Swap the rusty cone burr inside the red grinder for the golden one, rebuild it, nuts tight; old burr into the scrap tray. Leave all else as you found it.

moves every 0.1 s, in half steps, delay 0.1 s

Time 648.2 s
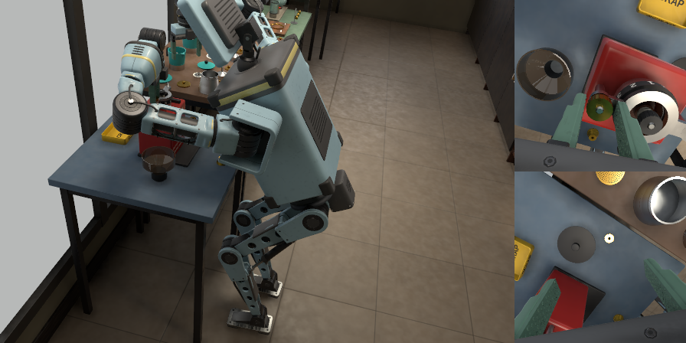C536 R447702701500600500585500552095e506666748 L429711624500600500532500595033e425685552

L500500500498604500467e500506502
L500500500498520500500e502488500
L500498500500430500500
L502498501502388500500e504480491
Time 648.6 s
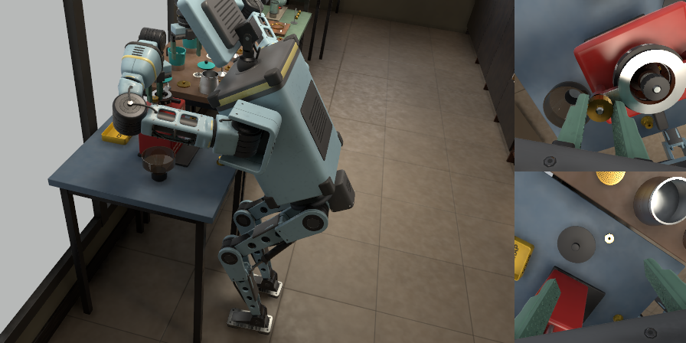C536 R447702701500600500585500553095e506666748 L429711624500600499565501576026e425684552

L502498501502382500500
L502498501500380500500e505478495
L502500501500380502500
L500500502500380502500e506474492
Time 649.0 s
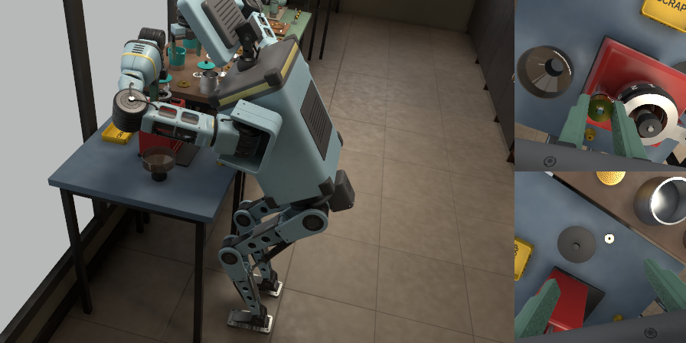C536 R447702701500600500585500553095e506666748 L429711624500600500482500598025e426679551

L500500502500380500500
L500500502502380500500
L500500502502382501500e506480492
L500500502500380502500
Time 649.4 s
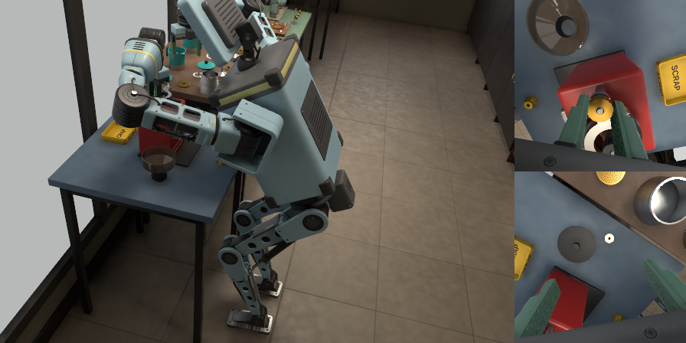C536 R447702701500600500585500553095e506666748 L429711624500600500412501548025e427675549

L500500500500380502500e509474494
L500500500500380502500
L500500500500380502500e511470495
L500500500500382502500
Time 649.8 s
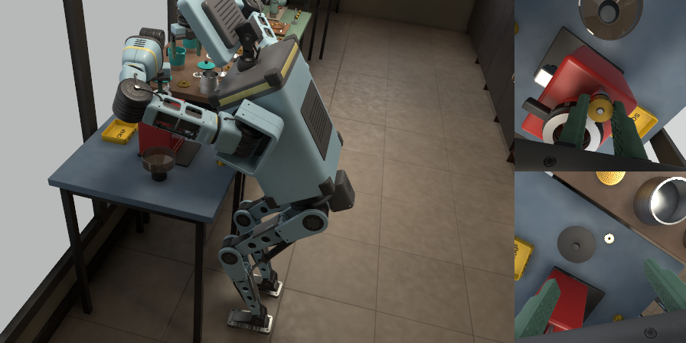C536 R447702701500600500585500553095e506666748 L429711624501600500408501461025e429669548

L500500500500382502500
L500500500499380502500e512472497
L500500500498380500500
L500500500500380500500e516466498
